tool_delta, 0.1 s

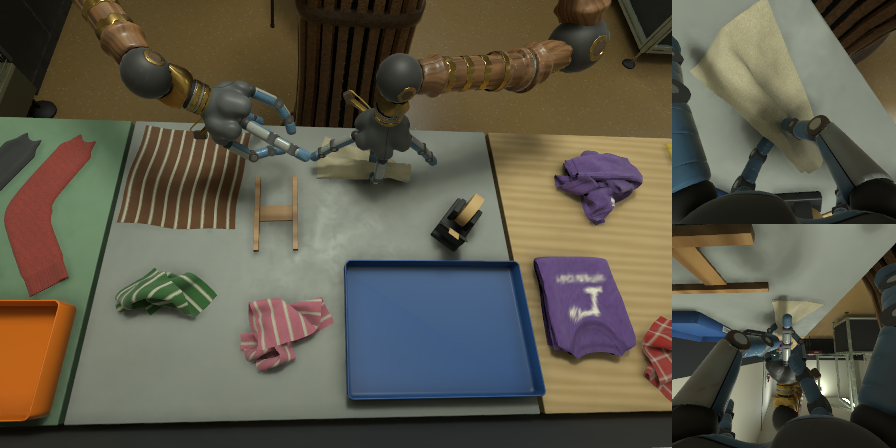R -70 671 471, 79 61 0, 43 -55 71, 25, tips 0 -23 179, 139 0 161, 0 22 179, -139 0 161. L 148 768 478, 0 100 0, 0 0 100, 23, tips 0 8 177, 148 0 156, 0 -35 179, -146 0 157. Base. Camera 800, 6 93 37, 100 -7 0

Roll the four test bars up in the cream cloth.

R500500500500500500499i501500499m500499500r499500499 L500500502500500500502t500500500i500500500m500498501r500500500 B500500500
